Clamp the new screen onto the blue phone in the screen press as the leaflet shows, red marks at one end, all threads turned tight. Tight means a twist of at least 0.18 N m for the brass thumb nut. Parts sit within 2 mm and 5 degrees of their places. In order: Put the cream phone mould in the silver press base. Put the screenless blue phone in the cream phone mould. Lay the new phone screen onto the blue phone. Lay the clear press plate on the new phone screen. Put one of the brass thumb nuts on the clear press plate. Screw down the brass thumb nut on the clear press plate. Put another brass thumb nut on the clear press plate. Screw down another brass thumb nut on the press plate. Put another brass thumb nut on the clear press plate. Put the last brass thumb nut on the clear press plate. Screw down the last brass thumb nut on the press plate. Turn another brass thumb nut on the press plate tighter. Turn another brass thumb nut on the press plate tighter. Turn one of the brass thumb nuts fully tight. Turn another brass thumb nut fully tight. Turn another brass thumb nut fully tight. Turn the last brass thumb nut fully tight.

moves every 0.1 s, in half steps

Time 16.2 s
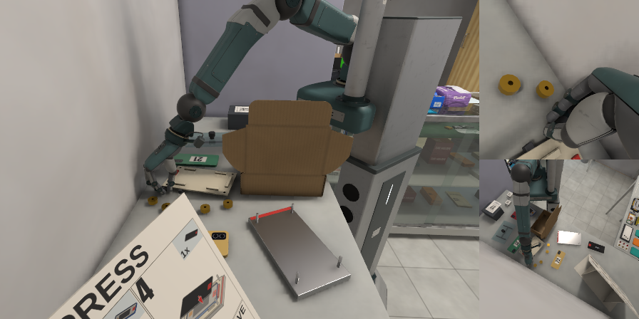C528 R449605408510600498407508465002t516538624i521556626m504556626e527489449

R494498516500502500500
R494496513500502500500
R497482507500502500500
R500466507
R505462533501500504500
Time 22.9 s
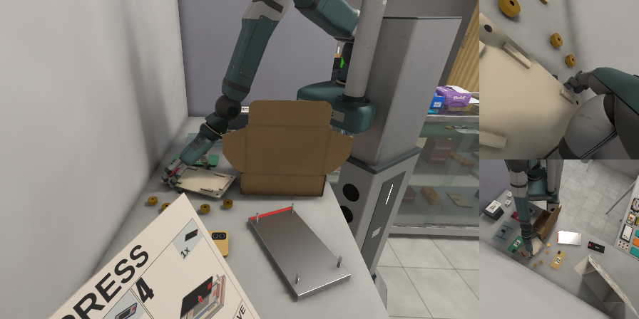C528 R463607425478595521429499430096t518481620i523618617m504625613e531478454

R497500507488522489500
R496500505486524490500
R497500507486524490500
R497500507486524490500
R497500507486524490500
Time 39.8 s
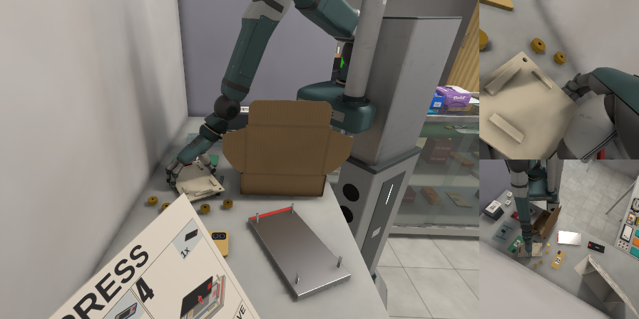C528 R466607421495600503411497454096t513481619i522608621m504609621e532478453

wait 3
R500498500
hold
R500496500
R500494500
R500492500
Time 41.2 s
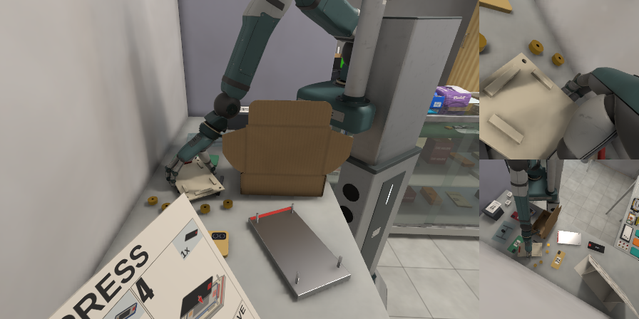C528 R466605421495600503411497454096t513480619i522608621m503609621e532477453

R500490500
R500490500
R500488500
R502486501
R502486501
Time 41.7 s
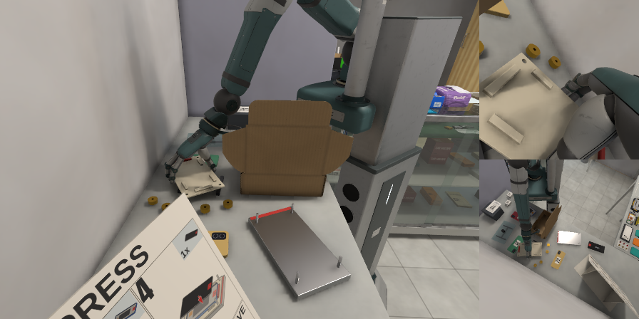C528 R466603421495600503411497454096t513480619i522608621m503609621e534475454

R500488500
R500492500
hold
hold
R500498500
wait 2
R501496503
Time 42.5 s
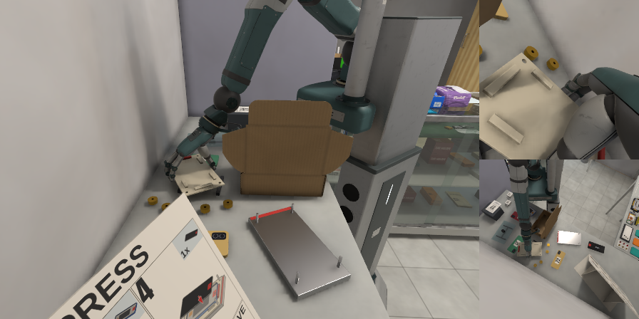C528 R466601421495600503411497454096t513480619i522608621m503609621e534474454

R500492506
R499488508500502500500
R499484510
R498480514500502500500
R498474518500504500500
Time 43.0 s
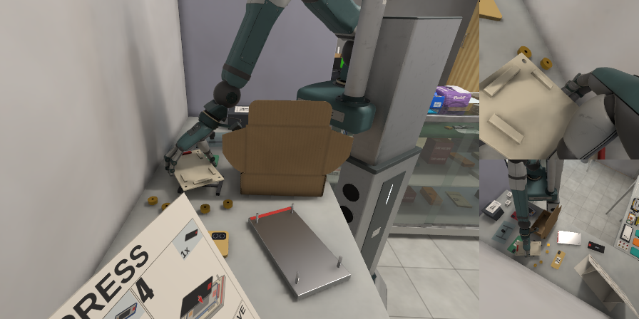C528 R466598423495600503411497455096t513480619i522608621m503609621e536472456

R498466525500504500500
R501456530500506500500
R506442533500506500500
R511430537500506500500
R518424535500506500500
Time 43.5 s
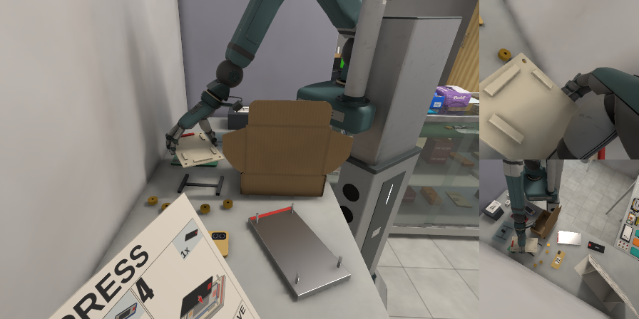C528 R467583431495600503408497460096t513480619i522608621m503609621e543462462

R526422531500504500500
R532420525500504500500
R537420522
R540422521
R540422519500502500500
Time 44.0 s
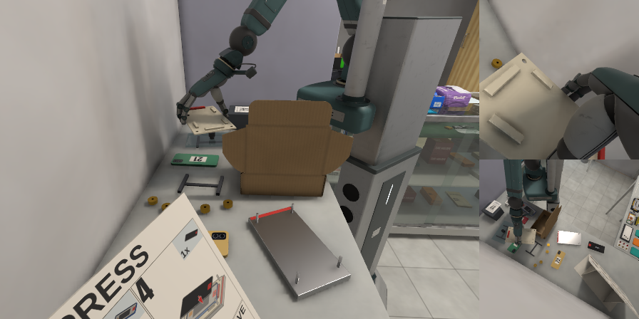C528 R476563437495600503407496462096t513480619i522608621m503608621e560449469

R541422517
R541424517
R539424517500502500500
R537428516
R533434515
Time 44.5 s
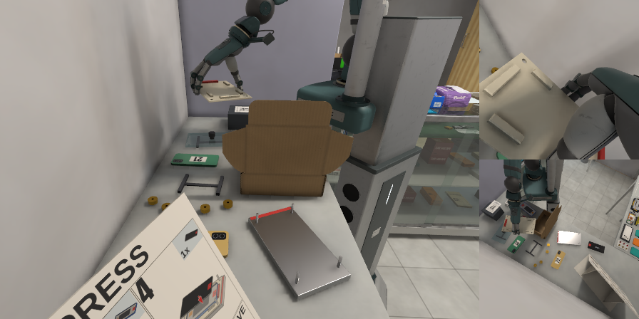C528 R485545441494600502407496464096t513480619i522608621m503608621e581441476

R529442514501502498500
R524452512
R520462509
R515470507
R511478506
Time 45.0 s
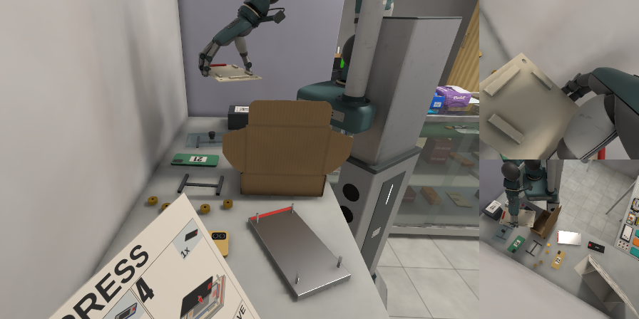C528 R492534444495600502407496464096t513480619i522608621m503608621e593439480

R505488504
hold
R500498500
hold
B499500500
B495500499
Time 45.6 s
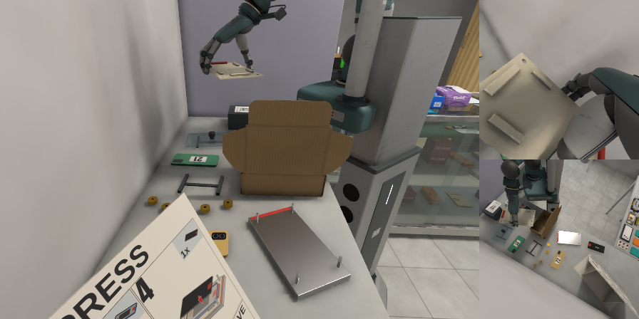C528 R492532444495600502407496464096t513480619i522608621m503608621e595439481

B486500498
B475500495
B465501488
B456501483
B449502483
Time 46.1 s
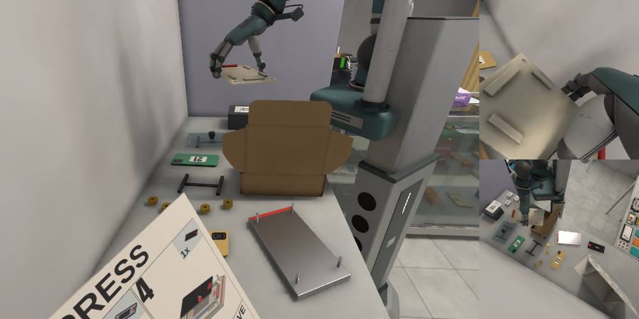C528 R502532430495600502407496464096t513480619i522608621m503608621e602439469

B442502484
B436503485
B431503486
B429503488
B429503490
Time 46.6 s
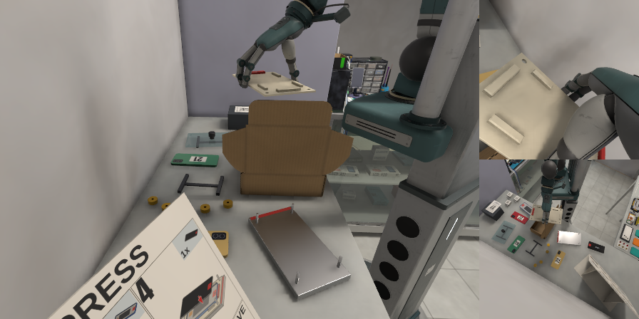C528 R519532406495600503405496468096t513480619i522608621m503608621e621439441

B430503492
B432502493
B436502496
B442502495
B449502496
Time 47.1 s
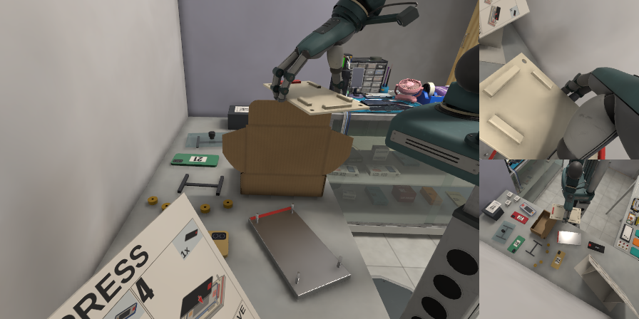C528 R535532380495600503404496471096t513480619i522608621m503608621e638439412

B456502499
B465502500
B475501501
B486501502
hold
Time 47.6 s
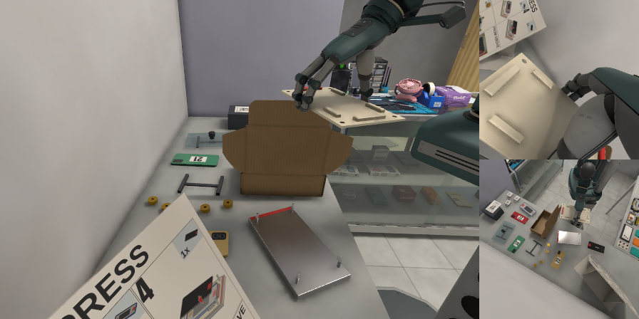C528 R542532369495600503404496472096t513480619i522608621m503608621e646439397

hold
hold
hold
hold
hold
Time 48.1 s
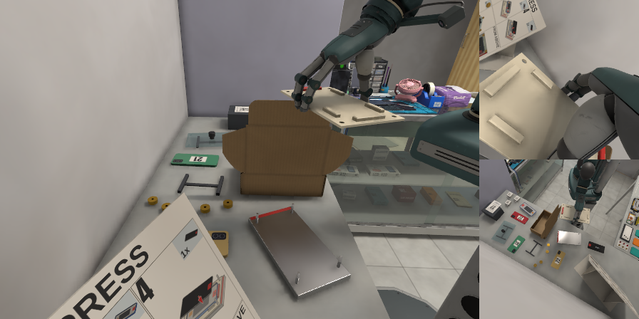C528 R542532369495600503404496472096t513480619i522608621m503608621e646439397

hold
hold
hold
R500512500 B500500500
R500528502
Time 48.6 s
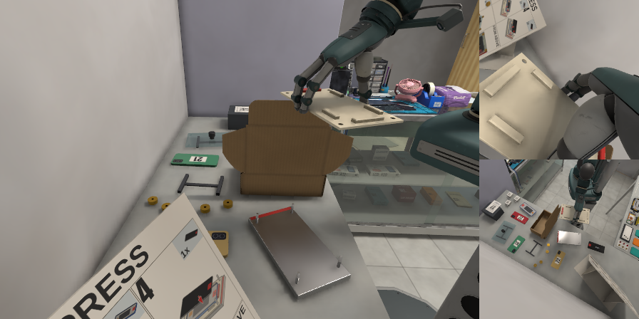C528 R542534369495600503404496472096t513480619i522608621m503608621e646439397

R498546501
R498558501
R500572502
R500580502
R500586502
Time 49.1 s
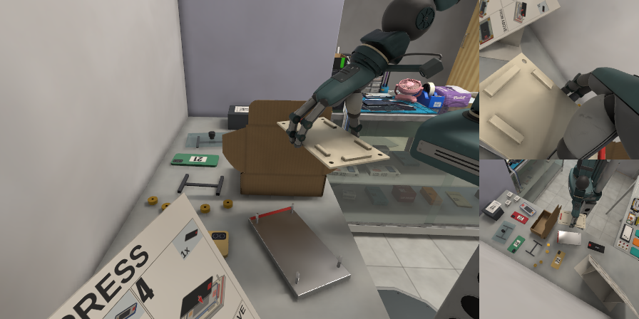C528 R541552369495600503404497472096t513480619i522608621m503608621e635440395

R500586502
R501586502
R502586500
R502584500
R500580500
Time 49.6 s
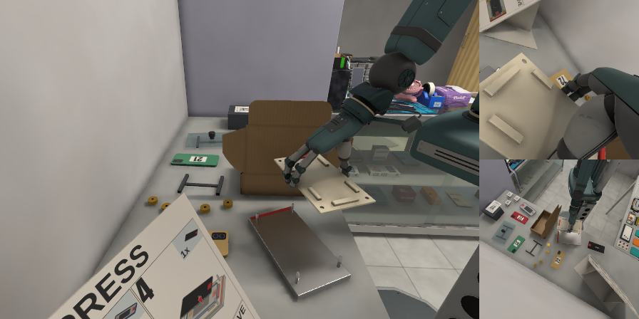C528 R541574370496600503404497472096t513480619i522608621m503608621e616446390

R500572500
R502564500
R502552500
R501542502
R500532502
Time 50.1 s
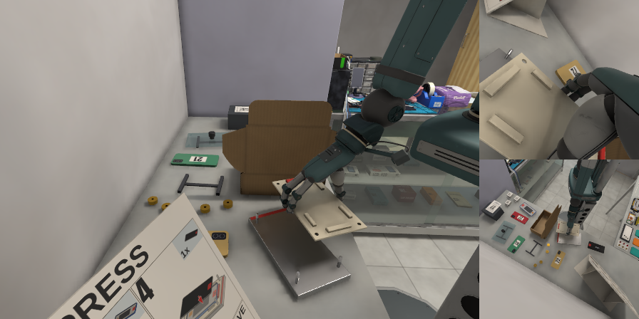C528 R541588370495600503404496472096t513480619i522608621m503608621e601454387

R500522500
R502512500
hold
hold
R500498500
R499498498
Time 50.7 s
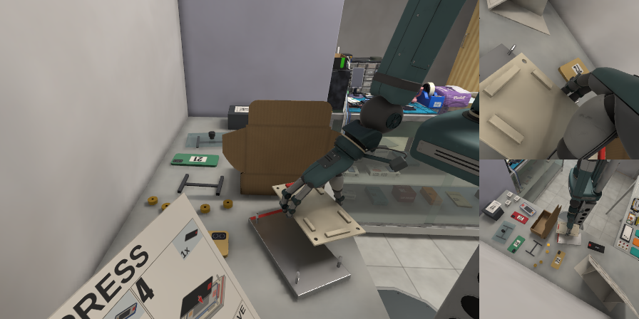C528 R541592370495600503404496472096t513480619i522608621m503608621e599457386

R488498489500498500500
R478500478500496500500
R467504466500494500500
R461506458500492500500
R463512458500494500500
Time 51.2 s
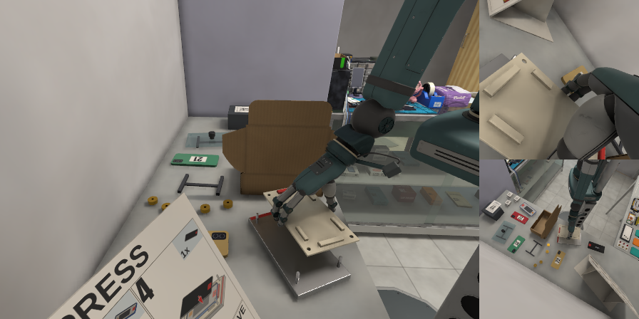C528 R536592364495600503405497469096t513480619i522608621m503608621e596459383

R469516464500496502500
R481520475500496502500
R491518488
R497512495
hold
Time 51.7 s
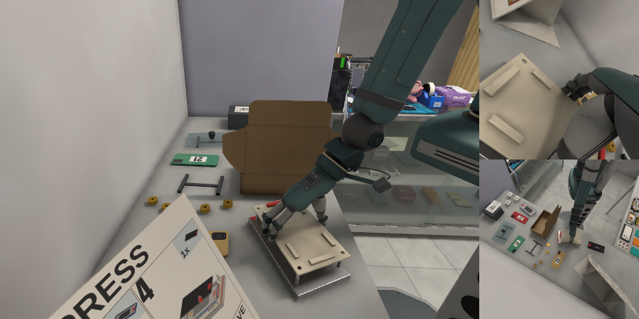C528 R530597358495600503406496465096t513480619i522608621m503608621e591464380

hold
hold
hold
R500504500
R499510498
R499516498
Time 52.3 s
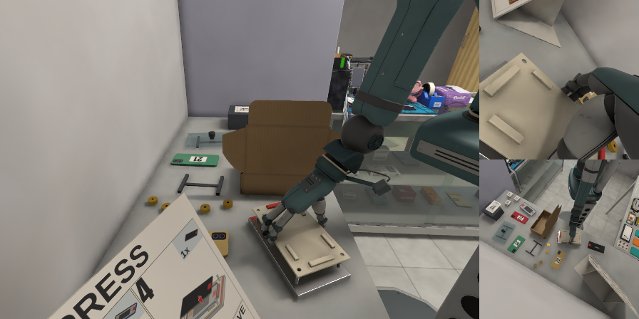C528 R530598358495600503406496465096t513480619i522608621m503608621e591465380

R500518500
R502518500
R502516500
R502514500
R500512500
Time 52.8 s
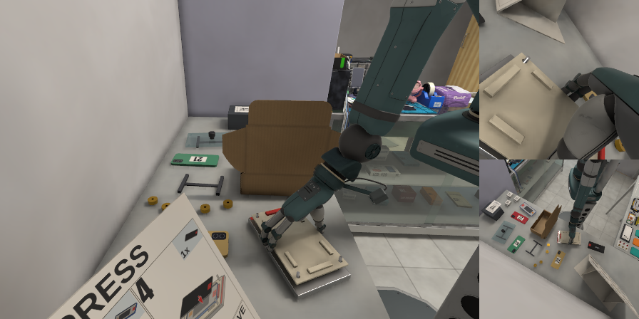C528 R530602357495600503406496465096t512480619i522608621m503609621e588469379

hold
hold
hold
Rt500504501i500499500m500498500
Rt501500500i500500501m500500501
Rt500498499i500502499m500502499
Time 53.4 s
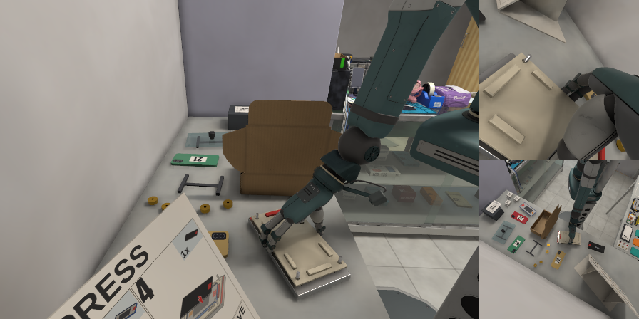C528 R530604357495600503406496465096t512480619i522609620m503609621e587469379

Rt500496498i500503498m500503498
Rt500495497
Rt501497498i500503499m501504499
Rt502500499i500503500m501504500
Rt502501500i499503500
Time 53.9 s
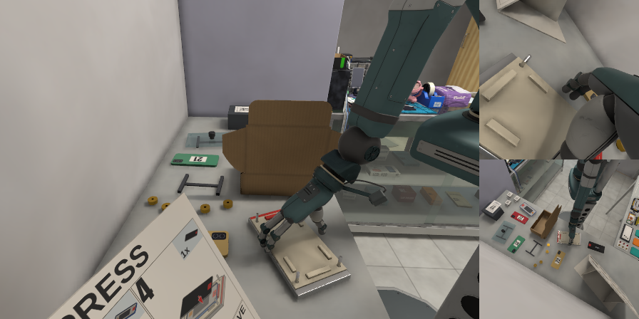C528 R530603357495600503406496465096t513476617i522613619m504614620e587469379

R502490500i499502499m500502499
R500470500t501501500
R500452500i500501499
R502444500m500501500
R502456500
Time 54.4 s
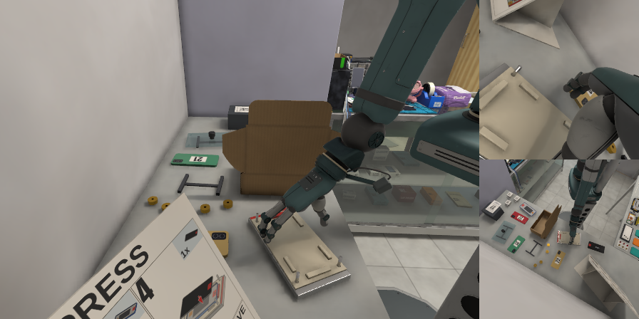C528 R530595357495600502406496465096t515477617i521616618m504616619e593463380

R500478500
hold
hold
hold
R500474500t500509505i500491506m500489506
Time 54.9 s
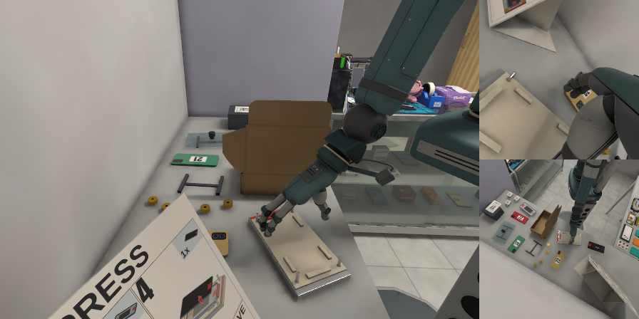C528 R530592357495600503406496465096t515477617i521616618m504617619e594461381

R500446500t500511506i500490506
R502420500t500510506i500488506m500489505
R502406500i500487503m500489502
R500396500t500510502i500490502m500490501
R500394500500500498500m500494500
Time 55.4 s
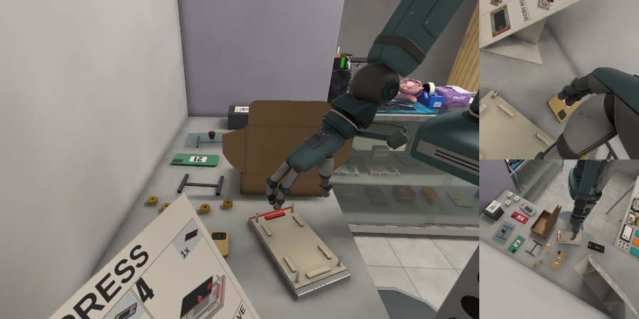C528 R530572357494600502406496465094t515490624i521598625m504600625e609450386

R500394500t500502501i500497501m500499500
R500394500t500516503i500488501m500493500
R500396500t500502500i500500499m500499500
R500396500i500503499
R500396500
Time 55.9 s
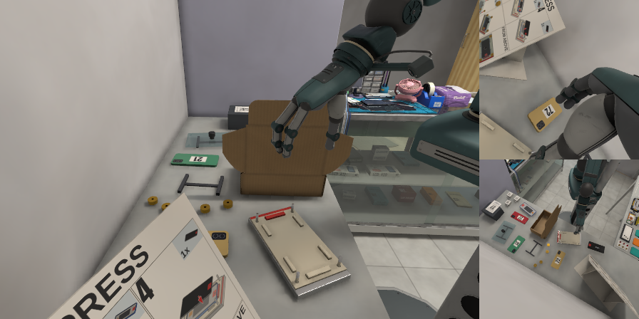C528 R530545357495600503406496465080t515500625i521594625m504595625e627442391

R500398500500500502500
R504412501500496508500
R508430502500494516500
R510458500500490525500
R512480501501488531500
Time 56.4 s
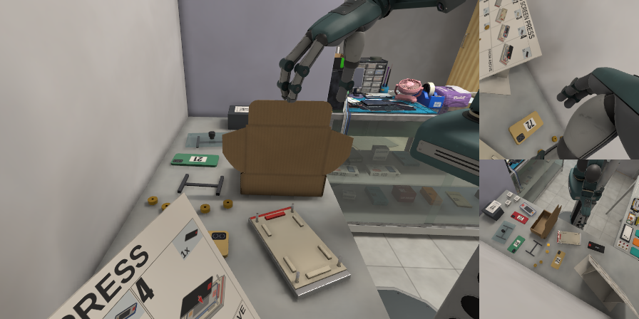C528 R531524358484599502409486461084t515497624i521597625m504596625e641439395

R512494501500488533500
R514498501500490533500
R512500501501492529500
R512502501502492525500
R508502500502494517500
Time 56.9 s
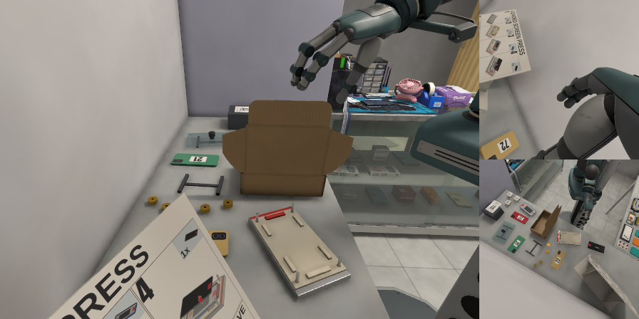C528 R533523358457591501420463453084t515497624i521597625m504596625e648439398

R504502501501496513500
R502500500
hold
hold
hold
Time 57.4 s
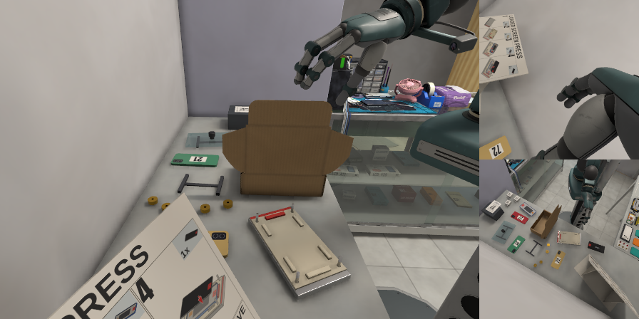C528 R534523358452588501423459452084t515497624i521597625m504596625e649439398

B497500496
B489500483
R500500500 B477501464
R502500498 B466502448
B460502439
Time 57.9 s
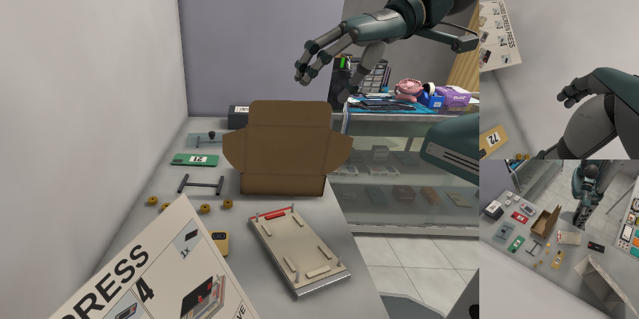C528 R536523363453588506418459461084t515497624i521597625m504596625e654439391

R502500500500500500500 B458502437
B460502439
B466502448
B476501463
R498500502 B489500483
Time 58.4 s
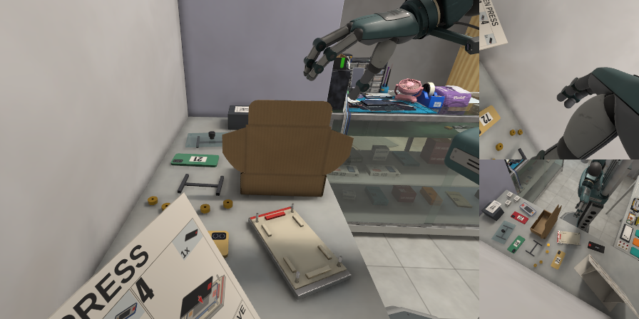C528 R541523369455588515412459476084t515497624i521597625m504596625e662439374

B503500490
R498500502 B516500481
R500500504 B529499464
R501500506 B540498447
B549497436
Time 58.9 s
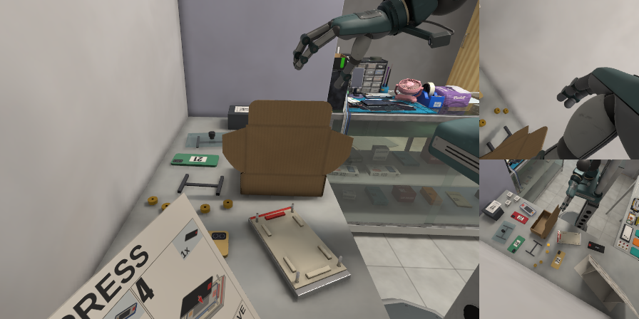C528 R541523396457588520410459487084t515497624i521597625m504596625e662439384

R501500506 B555497430
B558496427
B557496427
B554496431
B547497442
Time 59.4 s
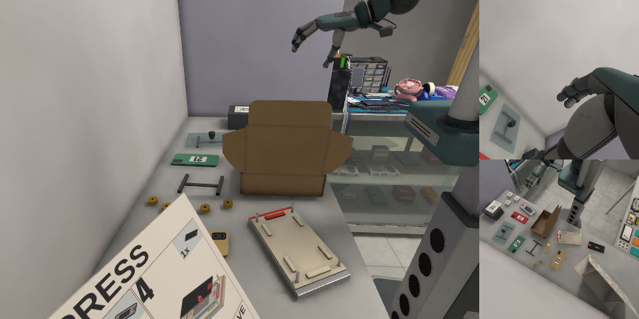C528 R550523452463588529409459509084t515497624i521597625m504596625e666439413

B538498453
R500498496 B526499468
B513499484
R497500495
R497500495
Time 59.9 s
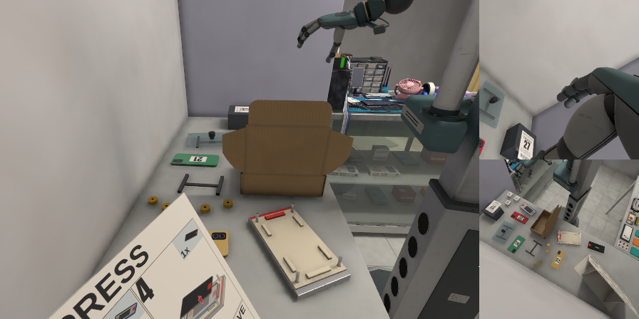C528 R559523474466588533411459518084t515497624i521597625m504596625e670439425

hold
hold
hold
hold
hold
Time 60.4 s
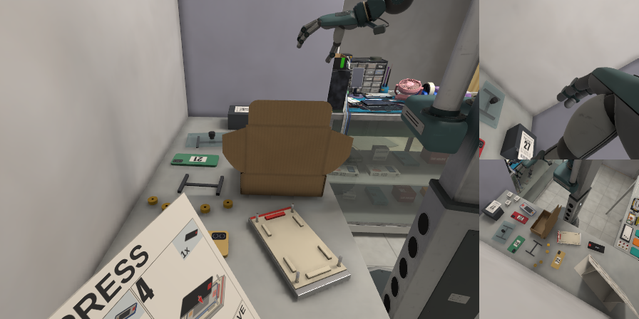C528 R558523474466588533411459517084t515497624i521597625m504596625e670439425

hold
R500524500 B500500500
R500552500
R500578500
R501592502
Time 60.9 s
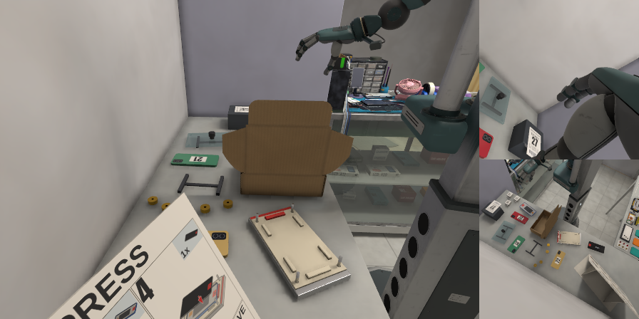C528 R558535474466588533411459517084t515497624i521597625m504596625e664439428

R501602502
R501604502
R501604502
R503602501
R502602499
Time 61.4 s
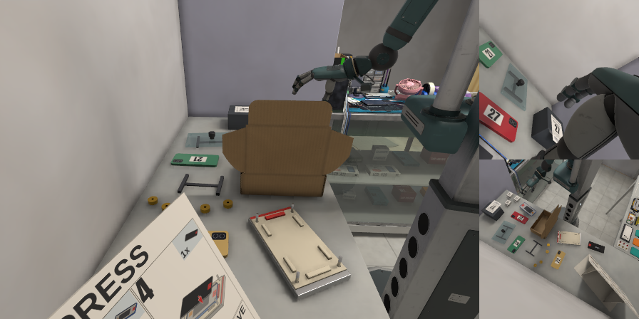C528 R559559474466588533411459518084t515497624i521597625m504596625e640446438

R500598500
R500590500
R501574502500500500500
R503554501
R500536500
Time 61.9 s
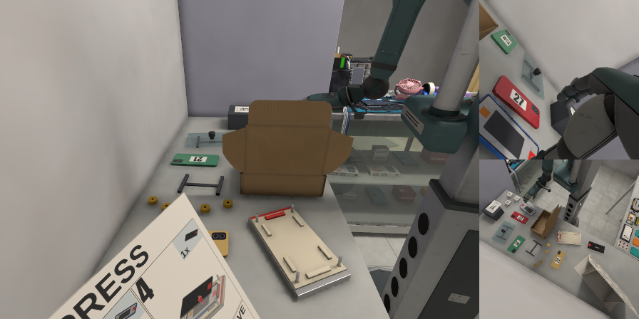C528 R559580475466588533411459518084t515497624i521597625m504596625e621459447

R500520500
hold
hold
R502498499
R500500500
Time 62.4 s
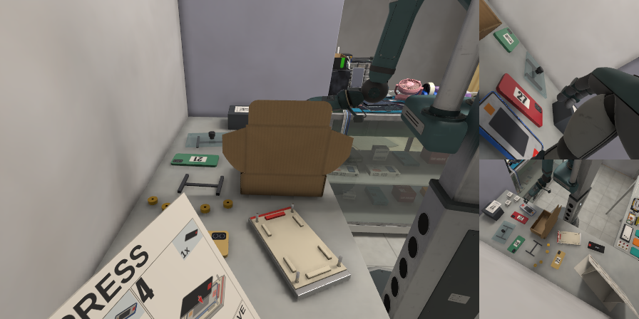C528 R559583474466588533411459518084t515497624i521597625m504596625e619461448

R493508504498500492500
R485518506494500485500
R480526509492500482500
R480530509491500480500
R478532510490500478500
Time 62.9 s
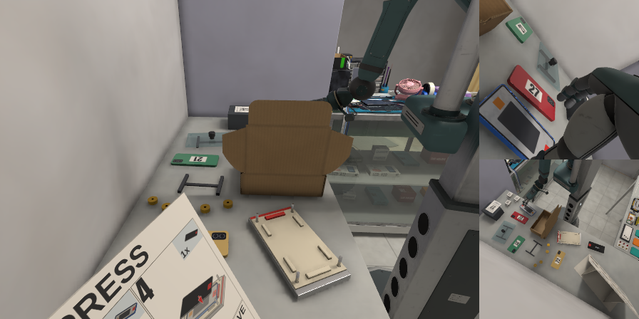C528 R555589476479594528406473520084t515497624i521597625m504596625e618462449

R477532508489500476500
R477532508489500476500
R478536510490500478500
R480542509491498480500
R483546507493498483500
